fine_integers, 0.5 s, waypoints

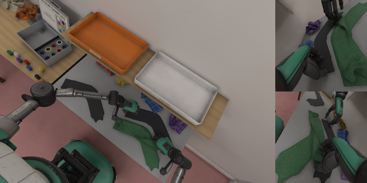R 497 -337 47, 1 -1 -100, 35 94 0, 58, tips 15 10 124, 21 83 126, 4 83 125, -13 84 122, -27 86 109. L 564 -76 40, -1 0 -100, -52 85 0, 41, tips 15 -19 124, 21 -75 125, 4 -75 125, -12 -75 121, -28 -76 109. Base. Camera 322 -179 978, 38 15 -91, 58 -81 11
49683,-33724,4745,5500,30828,-103,5798,1503,1019,12419,2100,8288,12568,401,8346,12545,-1265,8362,12185,-2748,8590,10918,56400,-7568,3965,8531,-30156,43,4059,1508,-1916,12430,2108,-7477,12508,393,-7473,12479,-1232,-7508,12132,-2783,-7646,10883,0,0,0

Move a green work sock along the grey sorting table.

49628,-33726,3345,5528,30839,-87,5392,1502,1418,12419,2099,8088,12568,401,8046,12545,-1265,8062,12185,-2748,8290,10918,56396,-7580,3977,8531,-30159,45,4056,1504,-1879,12427,2082,-7464,12503,422,-7528,12471,-1229,-7514,12128,-2804,-7577,10929,-1,-14,-2
